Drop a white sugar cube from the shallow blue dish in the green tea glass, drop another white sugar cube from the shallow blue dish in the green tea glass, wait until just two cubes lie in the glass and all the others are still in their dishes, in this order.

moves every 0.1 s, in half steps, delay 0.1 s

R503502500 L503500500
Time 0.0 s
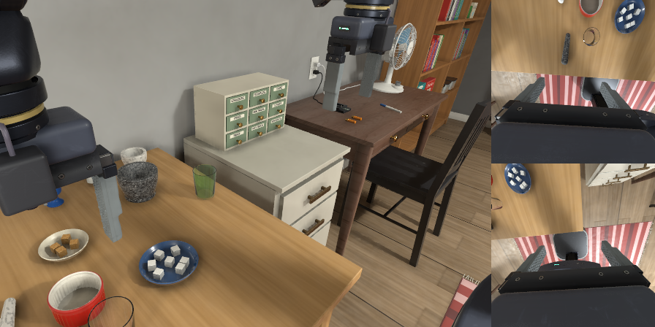C528 R545538380500600500571500570110e623482375 L458554301500600500571500571110e524482261

B503500506
L503502500 B509500521
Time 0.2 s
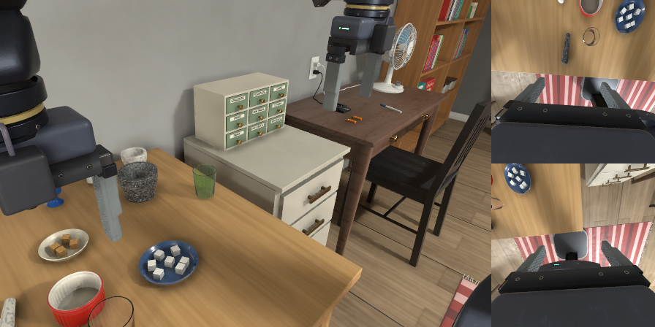C528 R545538380500600500571500571110e623482375 L458554301500600500571500571110e524482261

B517501539
B523501551
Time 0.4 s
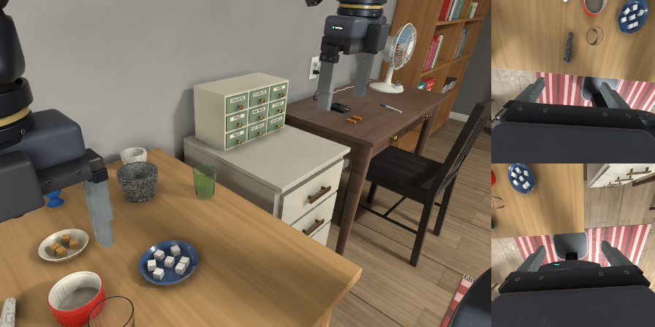C528 R540538379500600500568500573110e620482376 L456554297500600500568500573110e523482260

B524501554
B521500549
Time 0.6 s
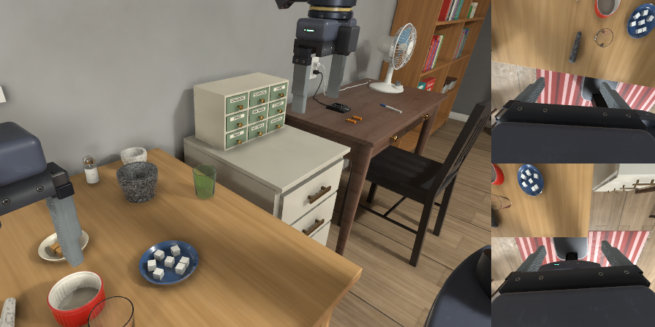C528 R529540381500600498563501578110e610482380 L452554292500600499562501578110e522482257

B514501538
hold
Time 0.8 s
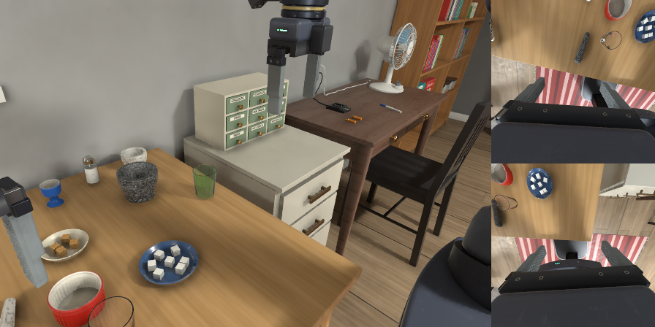C528 R519539376501600499557500582110e601481382 L448555283501600500557500582110e522481253

hold
hold
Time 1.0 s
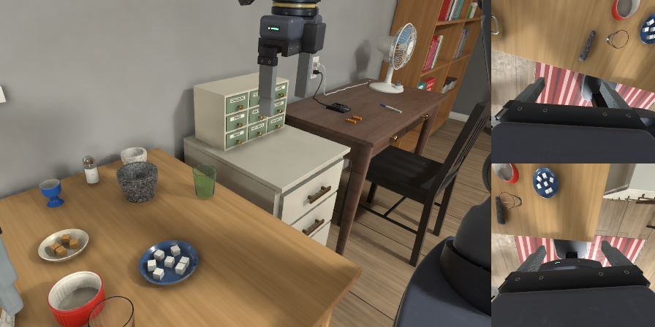C528 R518538374500600500556500583110e598481383 L449554279500600500555500583110e524481250

hold
hold
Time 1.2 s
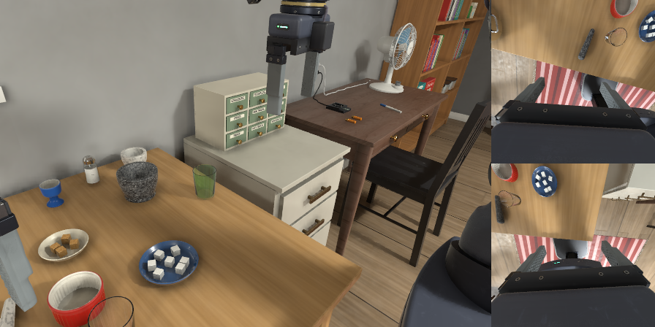C528 R520538374500600500556501583110e599481382 L451553279500600500555500583110e525481250

hold
hold
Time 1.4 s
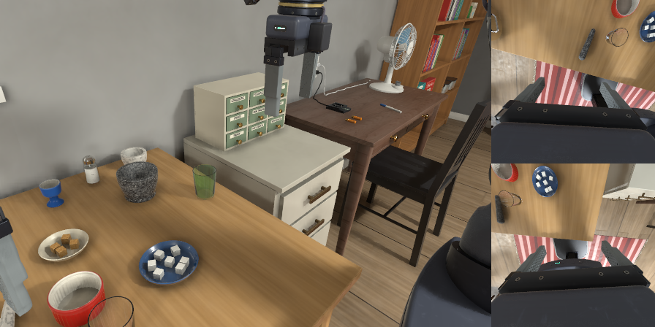C528 R519538374500600500555500583110e598481382 L450554279500600500555500583110e525481250

hold
hold
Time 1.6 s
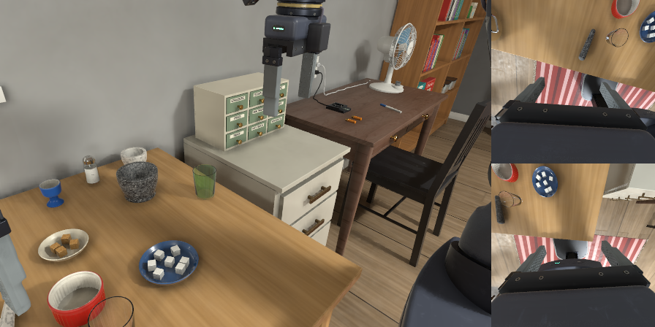C528 R519538374500600500556500583110e598481382 L449554279500600500555500583110e524481250

hold
R499504496500500500460 L502502496
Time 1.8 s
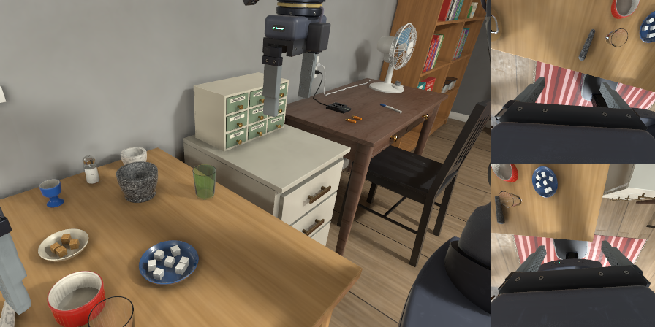C528 R519538374500600500556500583110e598481382 L449554279500600500555500583110e524481250

R483518497500498500460
R465534497500494500460
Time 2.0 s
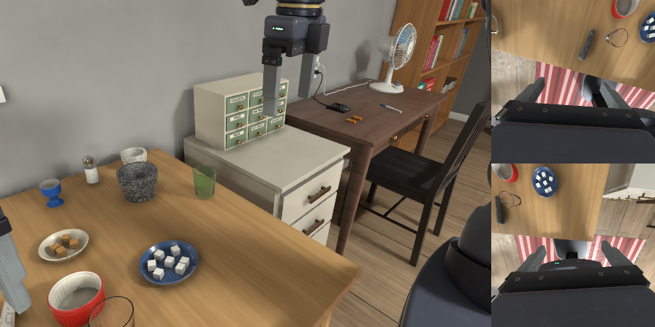C528 R519539374500600499556500583110e598481382 L449554279500600500555500583110e524481250

R443550497500492500500
R432562495501490502460
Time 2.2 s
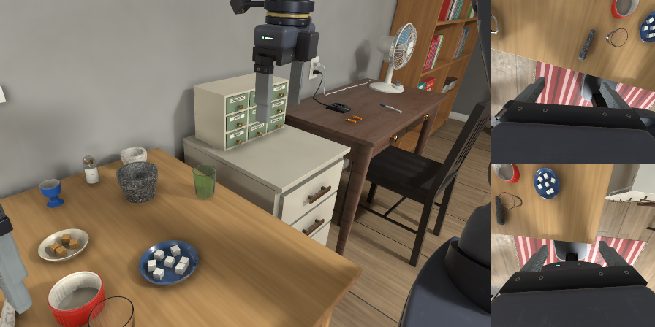C528 R514543374500600499553501585093e594482383 L449554279500600500555500583110e524481250

R426572496501488502460
R425578494501488502460
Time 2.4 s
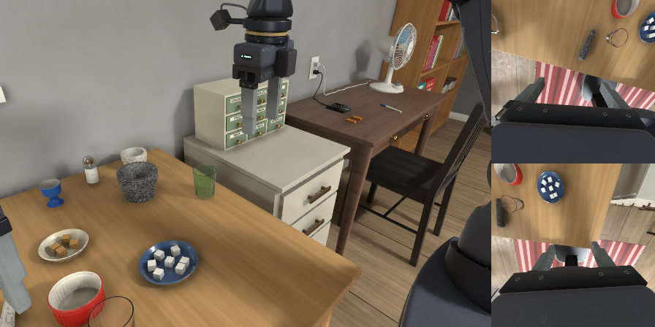C528 R506549374500600499550500587070e587485384 L449554279500600500555500583110e524481250

R426580496500488500460
R427580495501488502460
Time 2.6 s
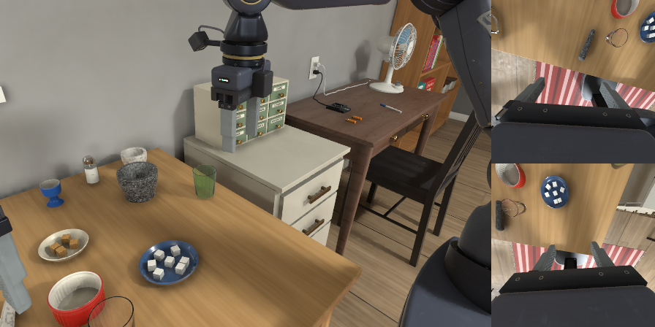C528 R498558374500600499546500589062e579489384 L449554279500600500555500583110e525481250

R427586495501488502467
R433584496501488502500
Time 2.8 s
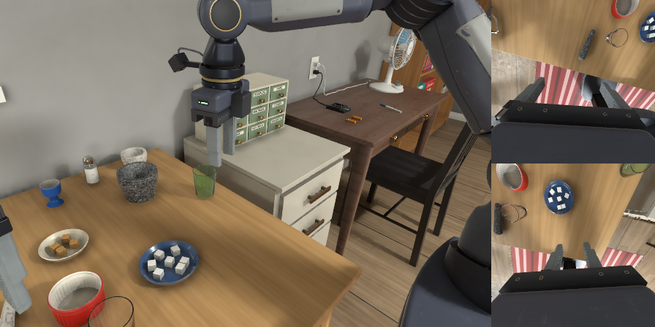C528 R490566374500600500542500591033e570495384 L449554279500600500555500583110e525481250

R436590497501488502500
R440588496501488502500
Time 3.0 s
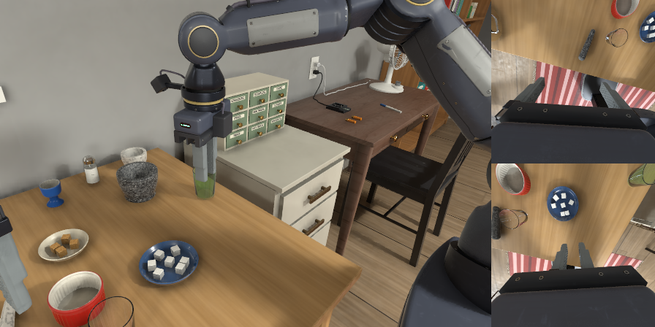C528 R483575374500600500539500592021e563501383 L449554279500600500555500583110e525481250

R441594493501488502500
R445594496501488502500e433598496
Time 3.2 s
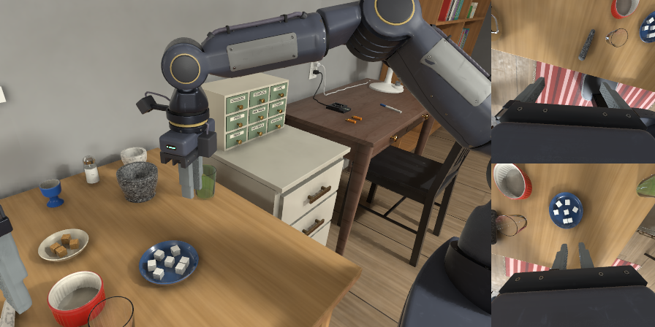C528 R477584374500600500534500594021e556507382 L449554279500600500555500583110e525481250

R452598496501488502500
R460598498500488500500
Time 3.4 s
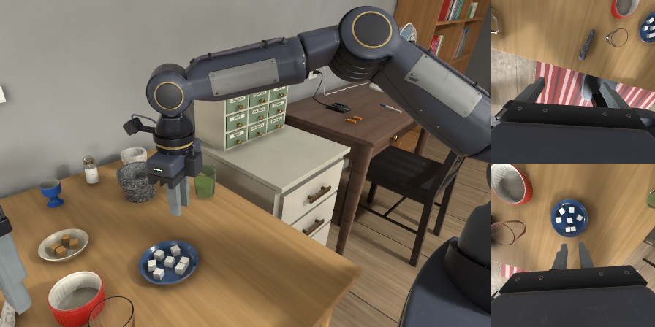C528 R471594374500600500530500595021e549516381 L449554279500600500555500583110e525481250

R471594495500490500500
R481584496501492502500
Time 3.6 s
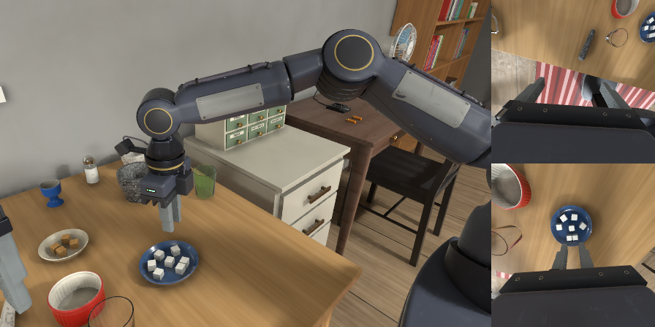C528 R467605374501600500526500597021e544524379 L449554279500600500555500583110e525481250

R492562498501494502500
R499542498501494502500
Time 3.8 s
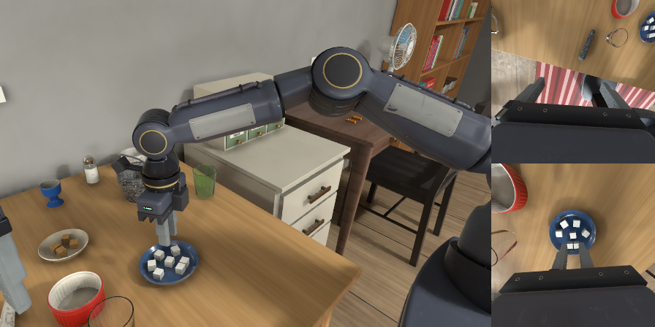C528 R465613374501600500523500597021e541530378 L449554279500600500555500583110e525481250

R502520496
hold
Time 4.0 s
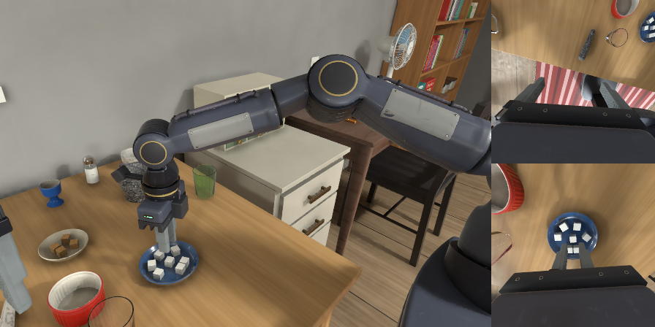C528 R464616374500600500522500598021e540533378 L449554279500600500555500583110e525481250

hold
hold
hold
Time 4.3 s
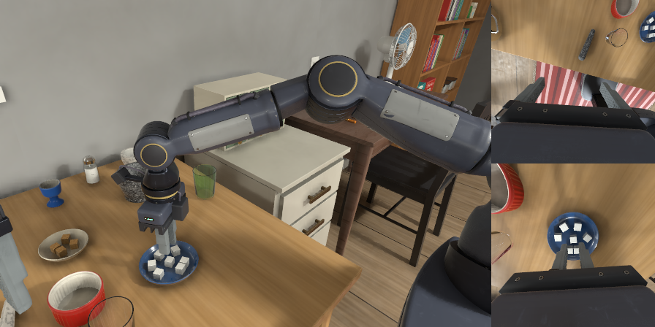C528 R464617374500600500522500598021e540533378 L449554279500600500555500583110e525481250

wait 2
R506500494
hold
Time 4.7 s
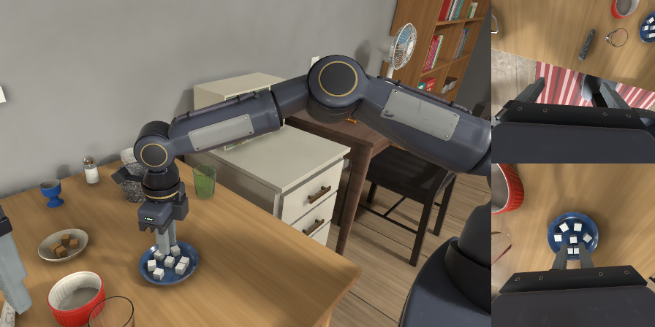C528 R464617374500600500522500598021e540533378 L449554279500600500555500583110e525481250

hold
hold
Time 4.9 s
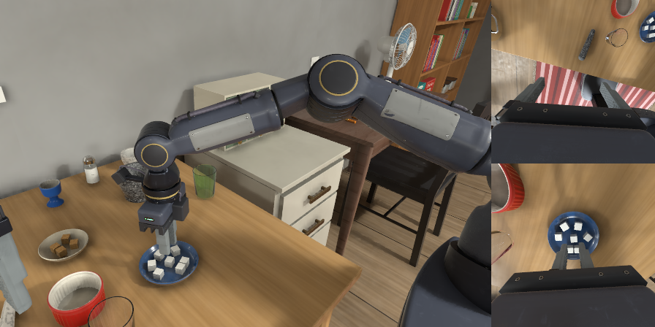C528 R465617373500600500522500598021e540533378 L449554279500600500555500583110e525481250

R503518498
R503536498
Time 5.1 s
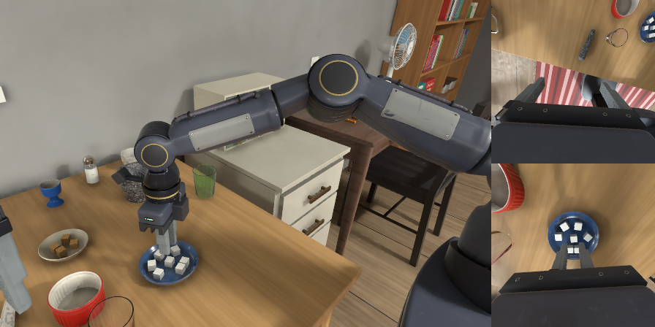C528 R464617373500600500522500598021e540533378 L449554279500600500555500583110e525481250

R503546498
R503542498498500501500
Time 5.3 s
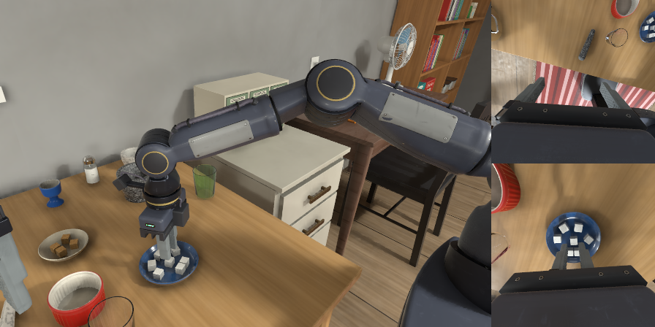C528 R465621373500600500522500598021e540535378 L449554279500600500555500583110e525481250

R505534497
R505522497500500500490
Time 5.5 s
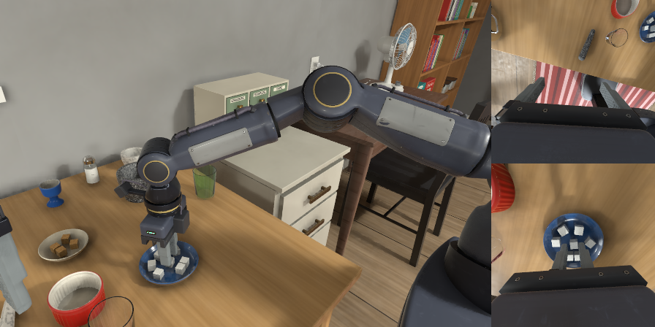C528 R465625374500600499522501598021e539538378 L449554279500600500555500583110e525481250

R502510496
R502504496
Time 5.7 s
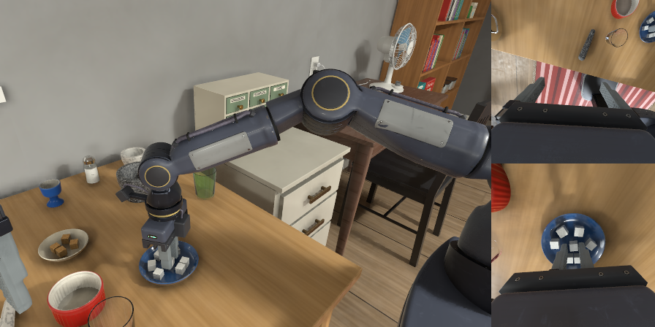C528 R465627374500600499522500598021e539539378 L449554279500600500555500583110e525481250

hold
hold
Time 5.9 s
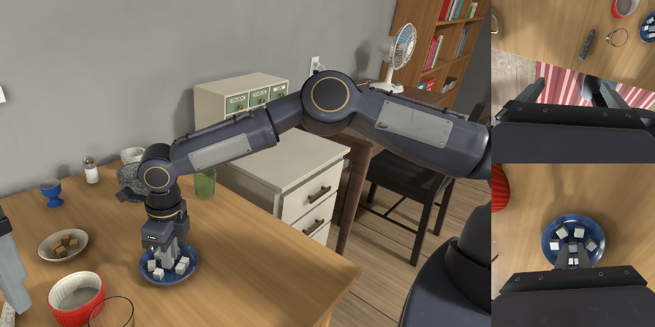C528 R464627374500600500522500598015e539539378 L449554279500600500555500583110e525481250

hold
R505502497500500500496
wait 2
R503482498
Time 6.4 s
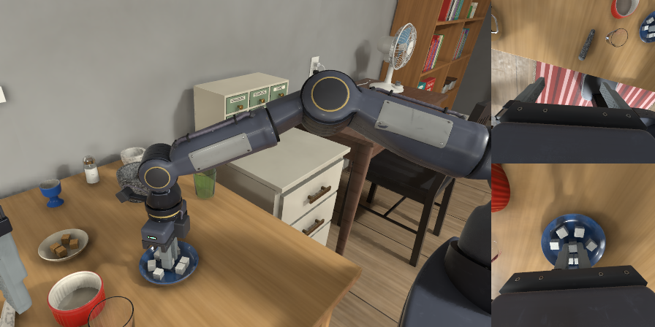C528 R464627374500600499522501598015e539539378 L449554279500600500555500583110e525481250

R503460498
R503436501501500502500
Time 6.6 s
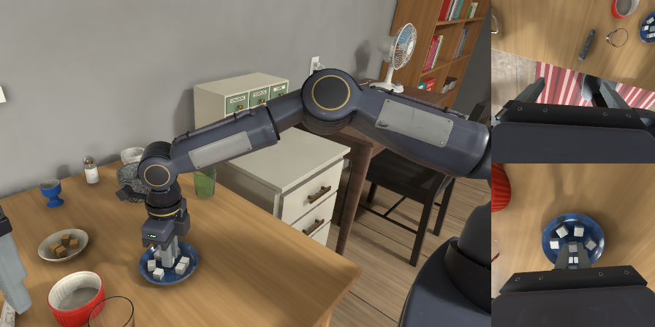C528 R465625374500600499522500598015e539539378 L449554279500600500555500583110e525481250

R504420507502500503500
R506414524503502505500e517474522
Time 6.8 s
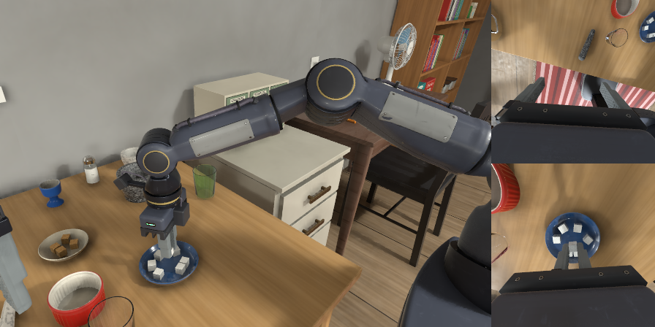C528 R465618374499600500522500598016e540535378 L449554279500600500555500583110e525481250

R510414544504502507500
R515430567504500507500
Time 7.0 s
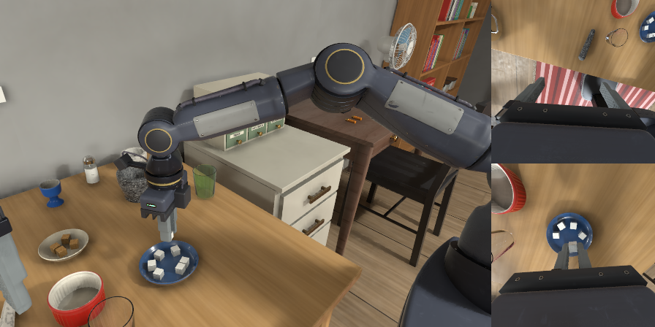C528 R465609377497600501522500597016e543529380 L449554279500600500555500583110e525481250

R517448580506500506500
R520470592505500504500
